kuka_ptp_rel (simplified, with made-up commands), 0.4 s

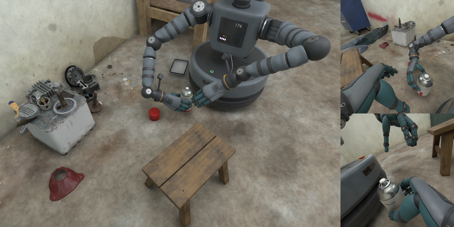R joints 54 42 -94 62 144 -79 -55, 294 -125 92, -81 27 -52, 32 95 0, 59, tips 14 11 124, 21 85 125, 4 85 125, -13 81 122, -27 81 110. L joints 115 34 -138 127 32 -16 110, 345 -12 219, -26 -37 -89, -83 56 1, 92, tips 15 6 124, 21 -100 126, 4 -101 125, -13 -101 122, -28 -100 104. Torso joints 22. Camera 1088 224 972, -57 -32 -76, -49 87 0

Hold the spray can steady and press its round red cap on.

R: PTP_REL {A1 -0.45, A2 -0.61, A3 0.05, A4 -1.13, A5 -0.04, A6 -0.20, A7 -0.59}
R: GRIP(45.0)
L: GRIP(91.9)
